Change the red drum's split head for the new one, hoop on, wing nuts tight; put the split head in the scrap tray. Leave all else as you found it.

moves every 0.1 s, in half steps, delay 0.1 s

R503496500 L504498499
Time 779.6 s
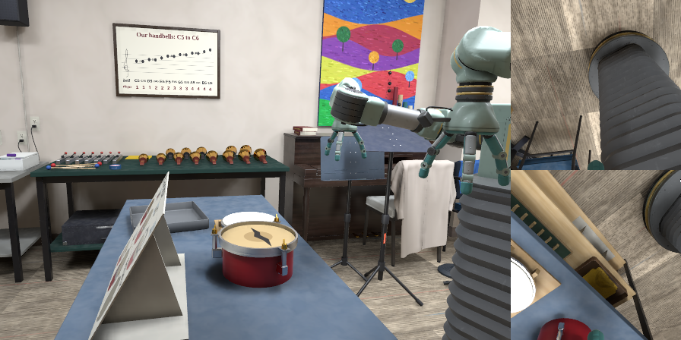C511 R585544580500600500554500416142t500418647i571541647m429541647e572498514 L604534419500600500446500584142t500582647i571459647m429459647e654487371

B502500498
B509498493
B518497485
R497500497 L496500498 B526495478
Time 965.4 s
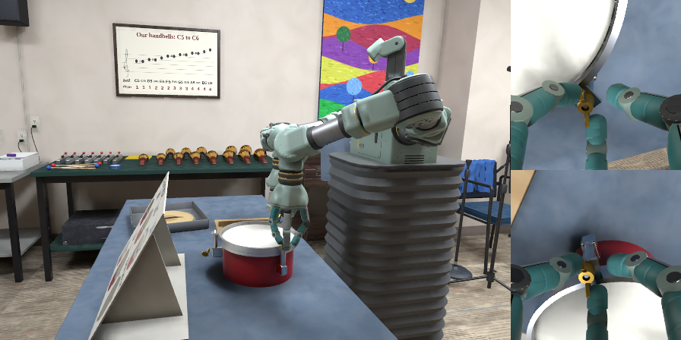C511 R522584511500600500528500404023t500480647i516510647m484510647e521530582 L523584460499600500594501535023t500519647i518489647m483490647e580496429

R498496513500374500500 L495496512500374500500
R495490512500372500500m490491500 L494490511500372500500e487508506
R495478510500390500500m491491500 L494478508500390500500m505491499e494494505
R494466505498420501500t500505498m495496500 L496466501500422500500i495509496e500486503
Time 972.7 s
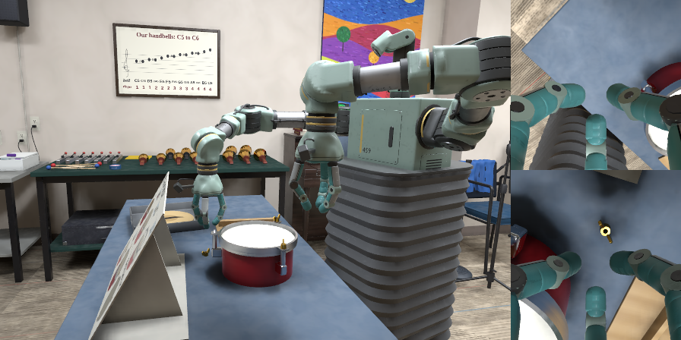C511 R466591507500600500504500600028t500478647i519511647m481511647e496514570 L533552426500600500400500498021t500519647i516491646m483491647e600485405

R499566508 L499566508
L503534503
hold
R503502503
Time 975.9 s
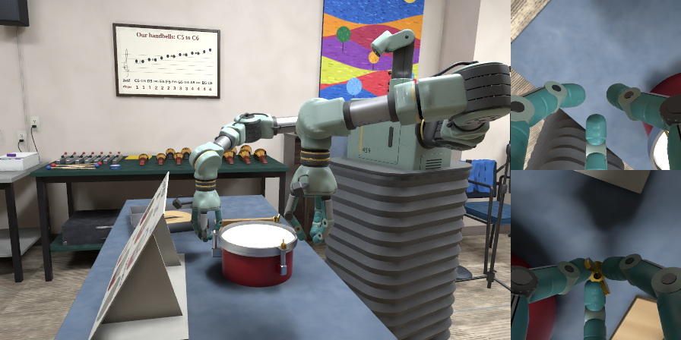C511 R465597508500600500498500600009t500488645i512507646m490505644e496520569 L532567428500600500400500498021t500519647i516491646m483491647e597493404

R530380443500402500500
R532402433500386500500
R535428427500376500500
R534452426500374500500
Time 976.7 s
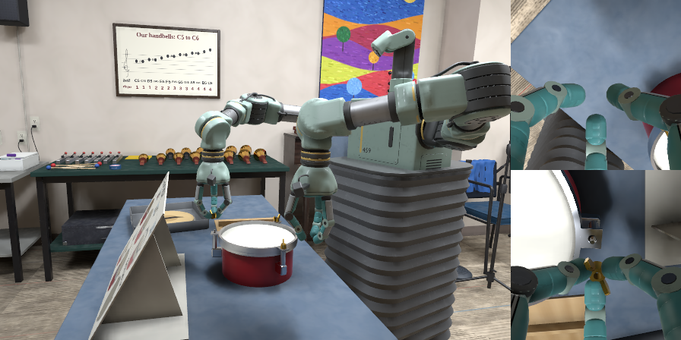C511 R474576487500600500408500539009t500488645i512507646m490505644e500503553 L532567428500600500400500498021t500519647i516491646m483491647e597493404

hold
hold
R503498503498498501500
hold
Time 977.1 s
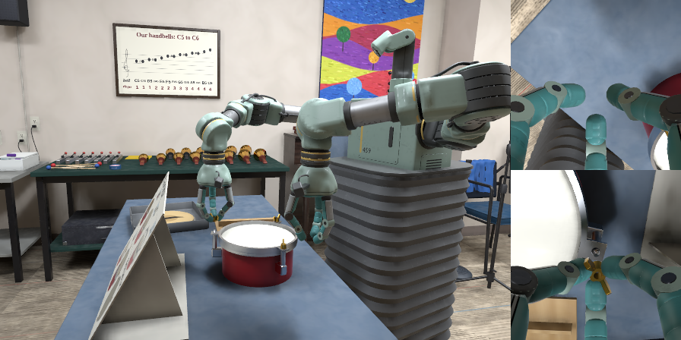C511 R474576485501600500404500528009t500488645i512507646m490506644e501503550 L532567428500600500400500498021t500519647i516491646m483491647e597493404

hold
hold
R502508506
R502518506t501506497m508500497
R502528506
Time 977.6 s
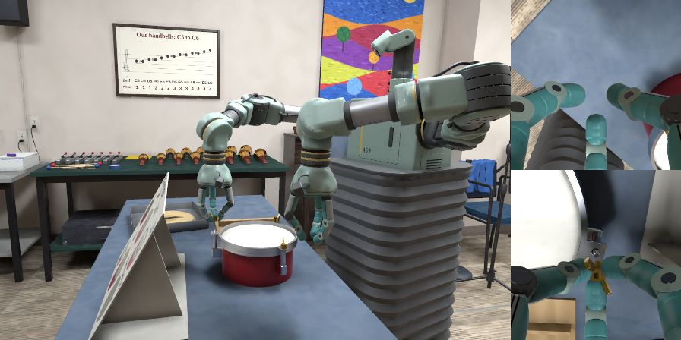C511 R474576485500600500404500527009t500488645i512507646m490506644e501503550 L532567428500600500400500498021t500519647i516491646m483491647e597493404

R504532505500494500500
R501526504500460500500
R501520504500420500500
R500512503500386500500
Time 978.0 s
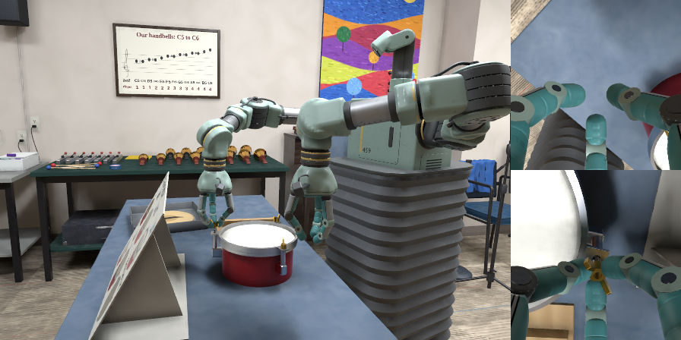C511 R474581486500600500403500523009t500488645i512507646m490506644e501506550 L532567428500600500400500498021t500519647i516491646m483491647e597493404

R501508502500374500500
R501506502500398500500t501505497i486491491m507501497
R503504503500434500500
R503502503
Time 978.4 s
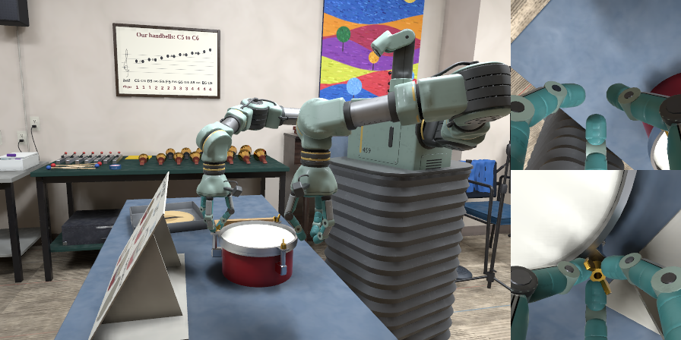C511 R474584486500600500407500463009t500488645i512507646m490506644e501507549 L532567428500600500400500498021t500519647i516491646m483491647e597493404

hold
hold
hold
hold
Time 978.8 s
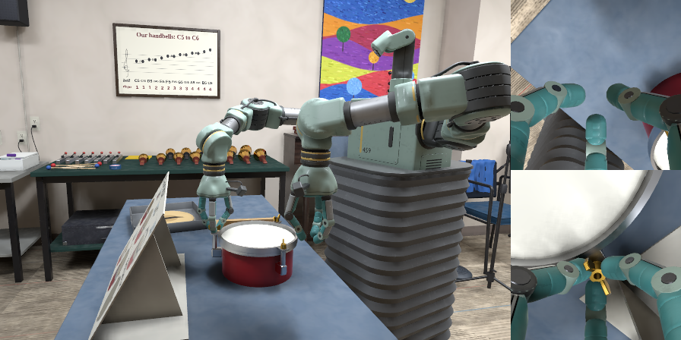C511 R474584486500600500413500451009t500488644i512507646m490506644e501507549 L532567428500600500400500498021t500519647i516491646m483491647e597493404

R503498503498514501500
R503498503498536501500
R503498503500576500500t501506498i486491491m507501498
R504498502500612500500
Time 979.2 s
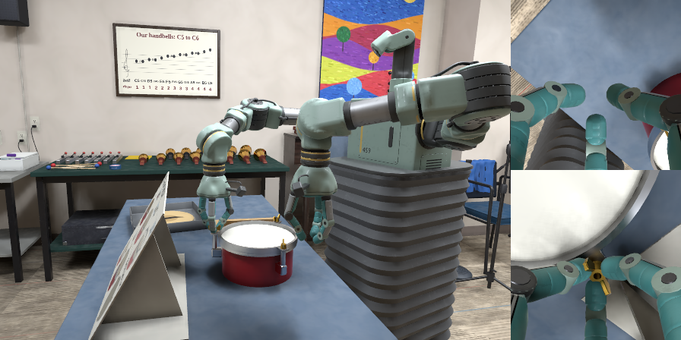C511 R474584486500600500410500456009t500487644i512507645m490506644e501507549 L532567428500600500400500498021t500519647i516491646m483491647e597493404

R504498502500638500500
R504498502500648500500
R504498502500654500500t501505497m506501498e500520497
R503498500500656500500t501505497
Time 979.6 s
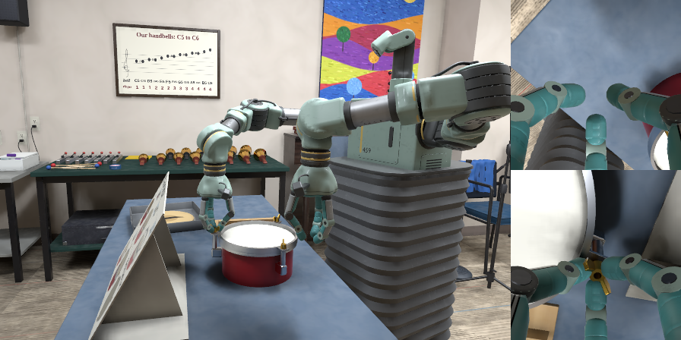C511 R474584486500600500402500520009t500488645i512507645m490506645e501508550 L532567428500600500400500498021t500519647i516491646m483491647e597493404

R503498500500656500500t501503498i489492493m503502499
R503498500500656500500t501504498i488492492m505501498
R502498499500656500500t501506497i486491491m507500497
R500498500500656500500t501506498i485490491
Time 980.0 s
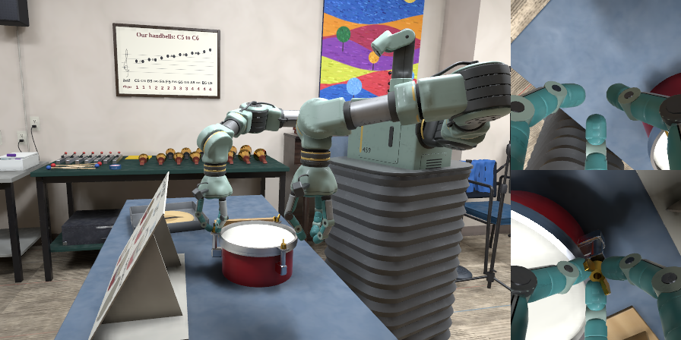C511 R475584486500600500450500586010t500487645i512507645m490506645e501510550 L532567428500600500400500498021t500519647i516491646m483491647e597493404

R500498500500656500500t501506497
R500498500500656500500t501506497i486490491
R498498501500656500500
R498498501500656500500t501505497
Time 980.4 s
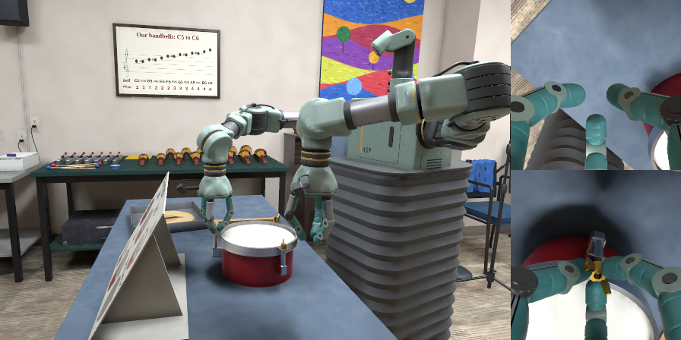C511 R475584485500600500531500595009t500488645i512507645m490506645e501512550 L532567428500600500400500498021t500519647i516491646m483491647e597493404

R498498504501656502500
R498498504501656502500t501505498
R498498504500656500500
R498498504500656500500e503528497
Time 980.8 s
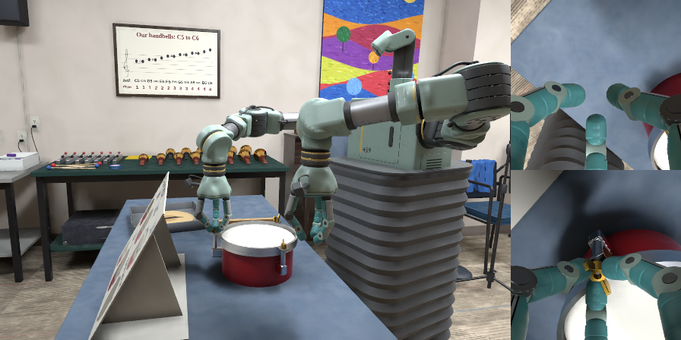C511 R474584485500600500592500540009t500488645i512507645m490506645e501514550 L532567428500600500400500498021t500519647i516491646m483491647e597493404

R500498506500656500500
R500498506500656500500
R500498506500656500500
R501498507500656500500t501505497i486491491m506500498
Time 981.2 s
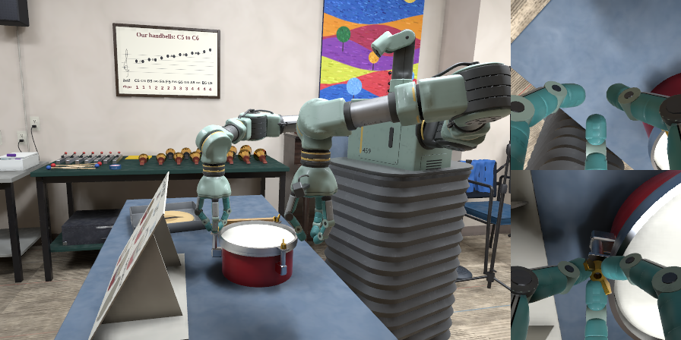C511 R474584485500600500591500458009t500488645i512507645m490506645e501517550 L532567428500600500400500498021t500519647i516491646m483491647e597493404

R501498507500656500500t501505497m505501498
R502498506500656500500t501505497
R502498506500656500500
R502498506500648500500t501504498i489493493m505500498
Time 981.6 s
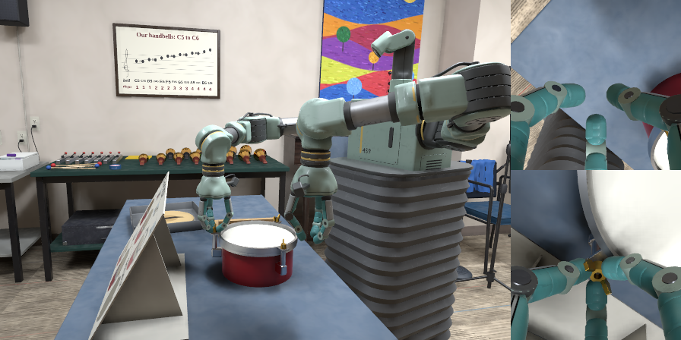C511 R474584485500600500528500404009t500488645i512507645m490506645e500520551 L532567428500600500400500498021t500519647i516491646m483491647e597493404

R504498505500608500500t500501499i496497498m502500499
R504496505500562500500t500499500i501500500m499500500
Rt500498500i502501500m498501500
Rt500497500i502502500m497502500
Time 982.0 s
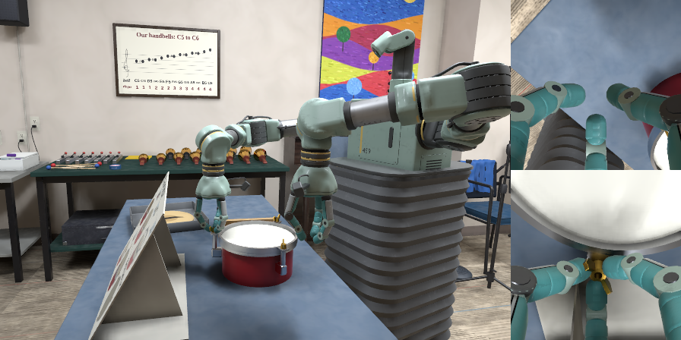C511 R474584486500600500464500407011t500487645i514507646m490506645e501522551 L532567428500600500400500498021t500519647i516491646m483491647e597493404

Rt500495500i503502499m496503500
Ri502502500
Rt500496500i501501500
R501496502
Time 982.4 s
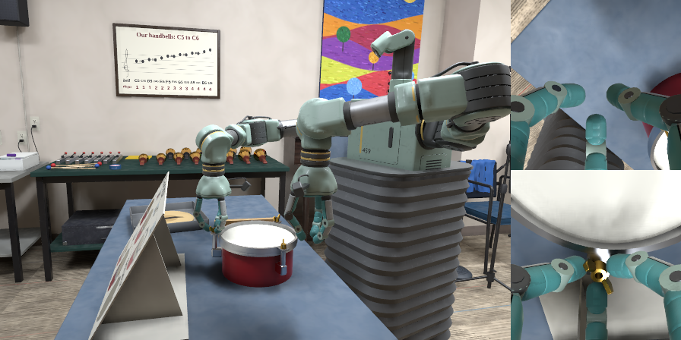C511 R474584486500600500461500408019t500483645i516509645m487509645e500522552 L532567428500600500400500498021t500519647i516491646m483491647e597493404

R501486502
R501476502500498500500t500501500
R501466502500482500500
R503460503500458500500t500500502i500500501m498500502
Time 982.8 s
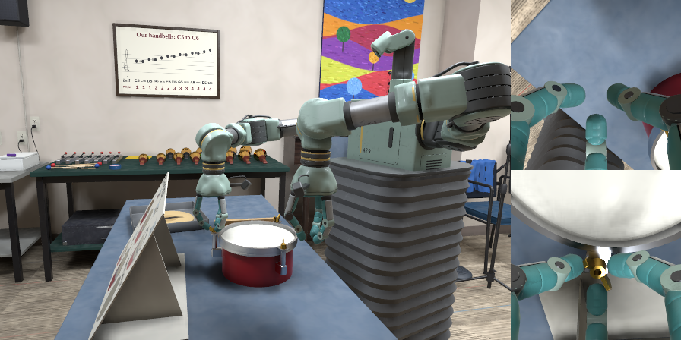C511 R474582486500600500461500408021t500481645i517510645m486509645e500522551 L532567428500600500400500498021t500519647i516491646m483491647e597493404

R504464502498418501500t500498501i499499500m500499501
R504470502498384501500t500502499i494496497m505496498
R504480502500360500500t500500501i500500501m499500501
R504490502500350500500t500503500i497498499m503498499
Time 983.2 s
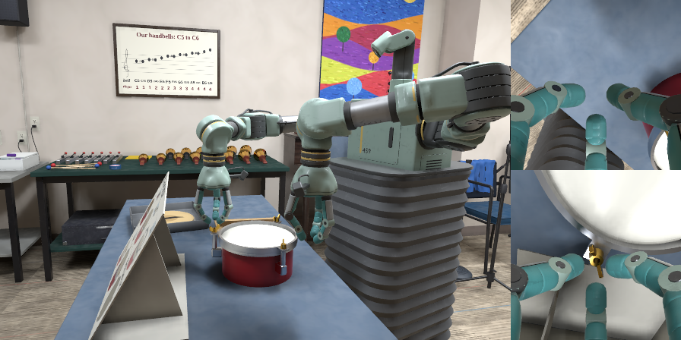C511 R474577485500600500505500400017t500481645i514508645m487508645e500517552 L532567428500600500400500498021t500519647i516491646m483491647e597493404

R504494502500346500500t500506498i494497497m506496497
R501496502500344500500t500500501i502501501m497502501
R501496502500344500500
R503498503500344500500t500496502m494504503
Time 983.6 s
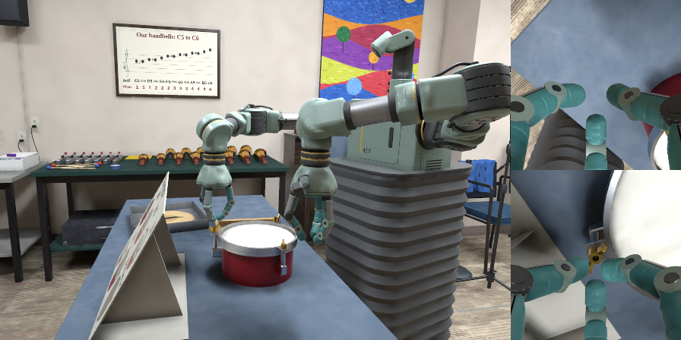C511 R474577485500600500577500436014t500484646i513507644m488507645e500513551 L532567428500600500400500498021t500519647i516491646m483491647e597493404

R503498503500344500500
R503498503500344500500
R501498504500344500500
R501496504500344500500
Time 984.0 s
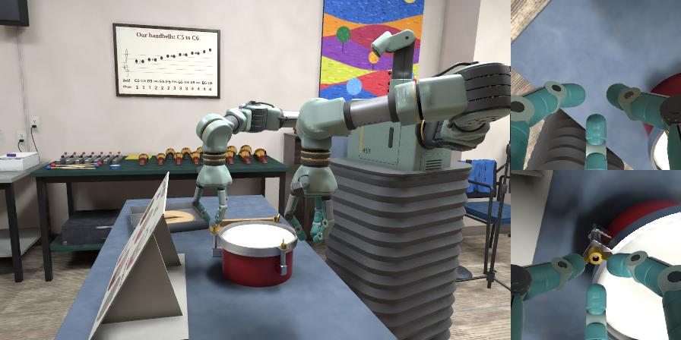C511 R474577485500600500599500516022t500481647i516509646m484510647e500510551 L532567428500600500400500498021t500519647i516491646m483491647e597493404

R501496504498344501500
R503496503500342500500
R503498503500342500500
R503496503500344500500
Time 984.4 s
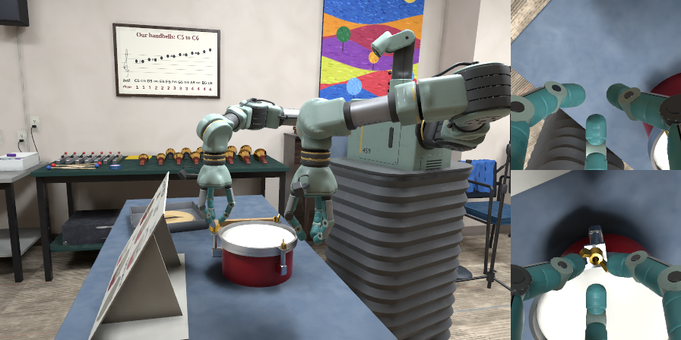C511 R474577485500600500553500585022t500481647i516509646m484510647e500507551 L532567428500600500400500498021t500519647i516491646m483491647e597493404

R503498503500344500500
R503498503499344498500
R503498503500344500500
R500496503500344500500
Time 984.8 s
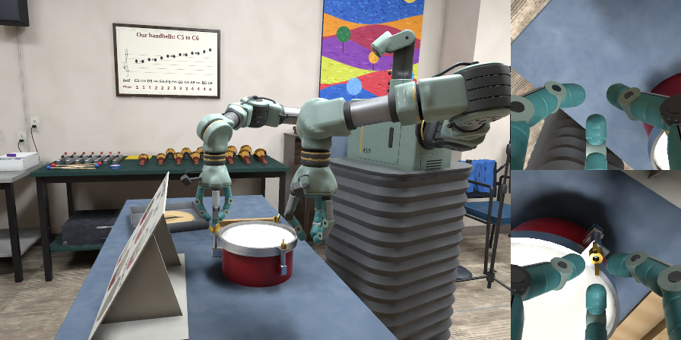C511 R474577485500600500471500596022t500481647i516509646m484510647e501505550 L532567428500600500400500498021t500519647i516491646m483491647e597493404

R501496502500342500500
R503498503500342500500
R503498503500342500500
R503498503500352500500
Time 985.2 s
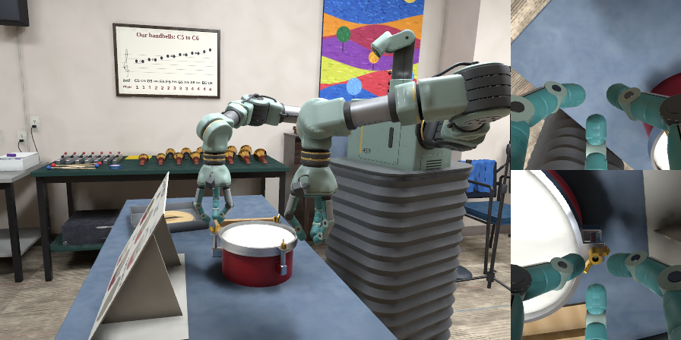C511 R474577485500600500409500541022t500481647i516509646m484510647e501504550 L532567428500600500400500498021t500519647i516491646m483491647e597493404

R503496503500392500500
R503496503500436500500
hold
hold
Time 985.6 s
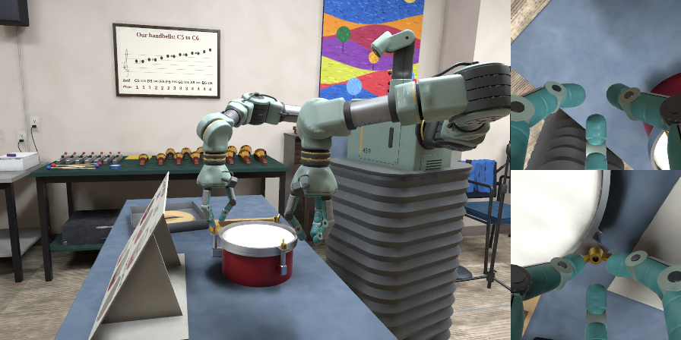C511 R474577485500600500401500486022t500481647i516509646m484510647e501502549 L532567428500600500400500498021t500519647i516491646m483491647e597493404

hold
hold
R510506505500510500500
R517516504499518498500
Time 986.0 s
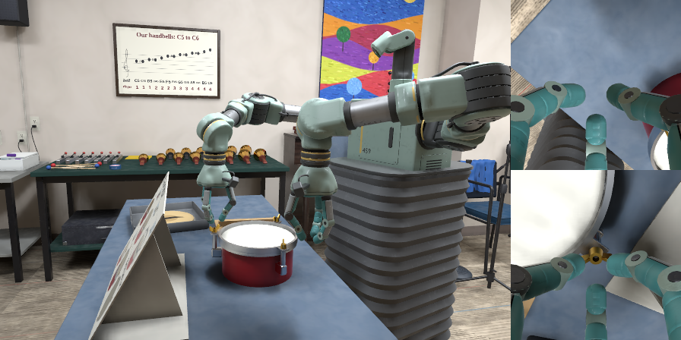C511 R474577485500600500401500484022t500481647i516509646m484510647e501502549 L532567428500600500400500498021t500519647i516491646m483491647e597493404

R518526506499518498500
R512530505499514498500
R505528503500520500500
R503522500500538500500
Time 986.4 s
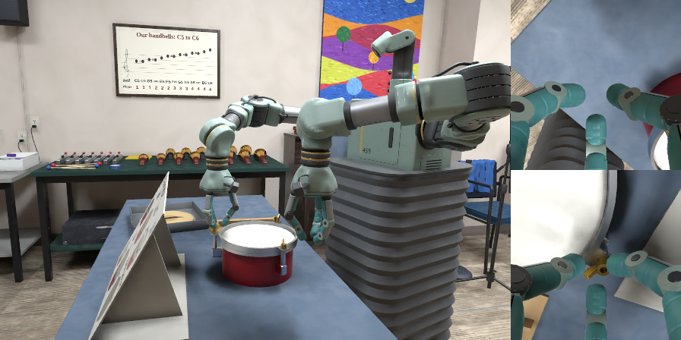C511 R476581485500600500400500492022t500481647i516509646m484510647e501504550 L532567428500600500400500498021t500519647i516491646m483491647e597493404

R502512496500576500500e502526485
R499504493500614500500e504526483
R498500491500644500500
R496498493500656500500
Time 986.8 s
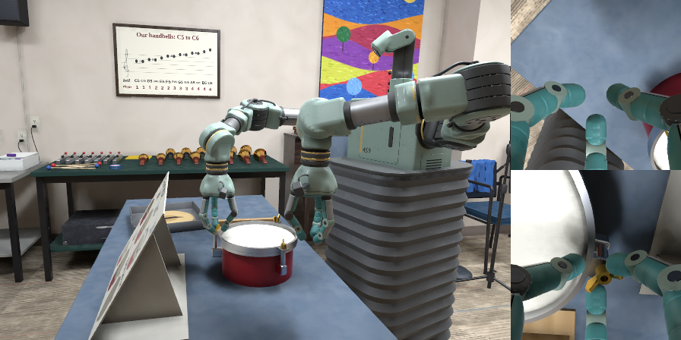C511 R476583484500600500406500534022t500481647i517508646m484510647e501507549 L532567428500600500400500498021t500519647i516491646m483491647e597493404

R493498495500662500500
R492498497500662500500i499502500m500498499
R490498498500664500500i499503500
R490498501500664500500
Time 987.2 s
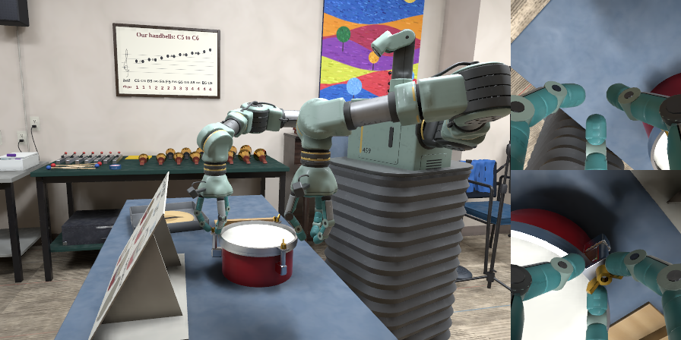C511 R475583483500600500465500594022t500481647i517508646m483511647e501510548 L532567428500600500400500498021t500519647i516491646m483491647e597493404

R490498504500664500500i499503501m501497499
R491498508500664500500
R492498509500664500500
R492498512500664500500
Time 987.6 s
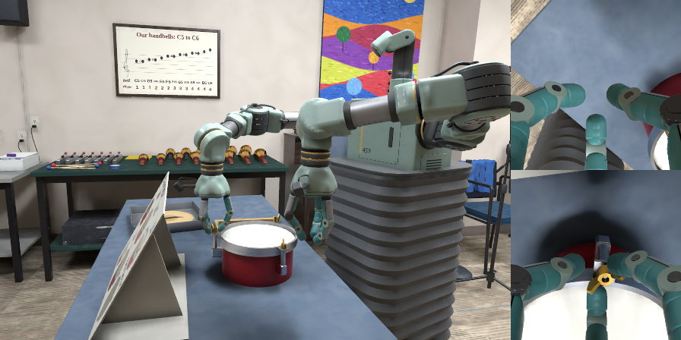C511 R473583483500600500551500586023t500481647i517510647m483511647e501512547 L532567428500600500400500498021t500519647i516491646m483491647e597493404

R495498512500664500500m501497499
R498498515500664500500e498524504 Le494502502
R500498516500662500500m501496500
R503498516500662500500i499501499
